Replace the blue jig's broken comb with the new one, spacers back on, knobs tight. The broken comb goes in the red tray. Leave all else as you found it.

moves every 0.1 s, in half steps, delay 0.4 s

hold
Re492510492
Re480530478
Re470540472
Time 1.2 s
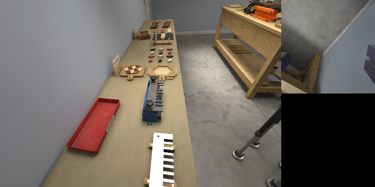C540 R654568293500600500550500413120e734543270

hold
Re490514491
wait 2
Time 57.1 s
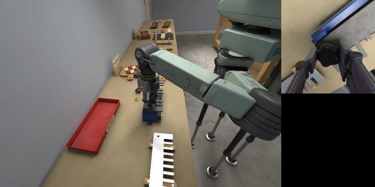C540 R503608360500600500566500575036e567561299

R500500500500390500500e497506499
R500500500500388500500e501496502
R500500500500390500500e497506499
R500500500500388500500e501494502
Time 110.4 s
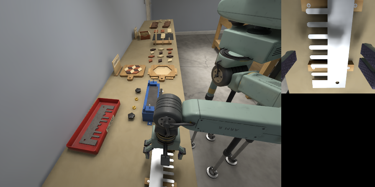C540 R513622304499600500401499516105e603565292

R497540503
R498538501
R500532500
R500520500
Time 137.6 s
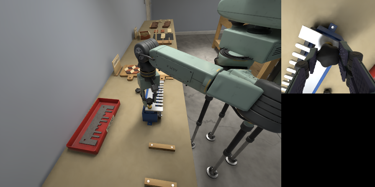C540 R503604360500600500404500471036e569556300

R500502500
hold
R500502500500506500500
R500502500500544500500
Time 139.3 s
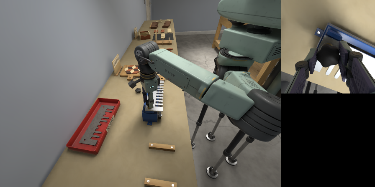C540 R503607360500600500481500598036e567562299

R501502497500614500500e502500499
R501502497500614500500e499508498
R501502497500612500500e500502500
R501502497500612500500e500502500
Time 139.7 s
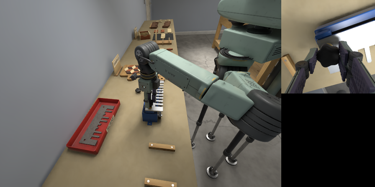C540 R503607360500600500557500582036e567562299

R501502497500614500500e503494501
R499502498500614500500
R499502498500614500500e502500499
R499502498500614500500e500502500
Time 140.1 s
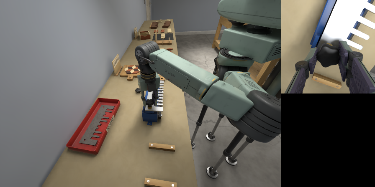C540 R503607361500600500599500517036e567563299

R499502498500614500500e505488502
R499502498500614500500e499506498
R499502498500614500500e500500500
R499502498500614500500e499506498
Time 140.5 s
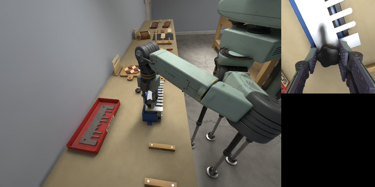C540 R503607360500600500581500441036e566563299

R499502498500614500500
R499502498500608500500
R499502498500572500500
hold
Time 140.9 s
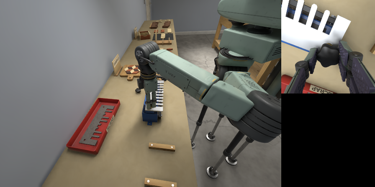C540 R503607360500600500515500401036e567563299

hold
hold
R499502498500500500511
hold
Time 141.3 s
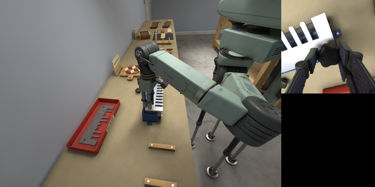C540 R503607360500600500448500415036e565568298

hold
hold
R501500502500476500500e507482501
R500500500500432500500
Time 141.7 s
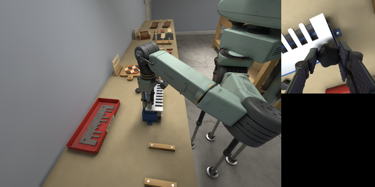C540 R503607360500600500446500416037e565568298

R500500500500398500500
R500500500500386500500
R500500500500384500500
R500500500500384500500
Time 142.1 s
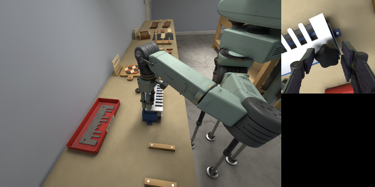C540 R503607360500600500451500413047e565567298

R500500500500384500500e515464509
R500498500500384500500e507480506
R500500500500384500500e503494501
R500500500500384500500e500500500
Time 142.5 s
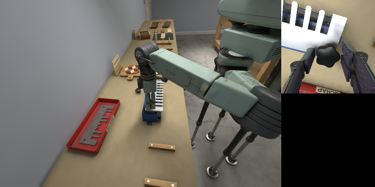C540 R503607360500600500523500403047e568559299

R500500500500384500500e497510497
R500500500500386500500e500500500
R500500500500384500500e499504498
R500500500500386500500e503496501
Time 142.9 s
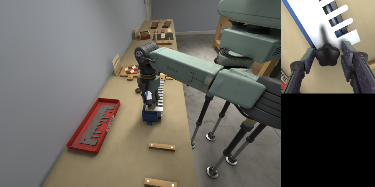C540 R503607360500600500586500449047e570554301

R500500500500384500500e499506498
R500500500500386500500e502492504
R500500500500386500500e500500500
R500500500500386500500e502492504
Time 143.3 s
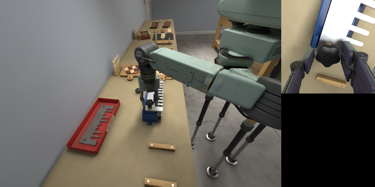C540 R503607360500600500596500527047e570554300

R500500500500386500500e497506499
R500500500500386500500e501496502
R500500500500384500500e497510497
R500500500500386500500e501496502
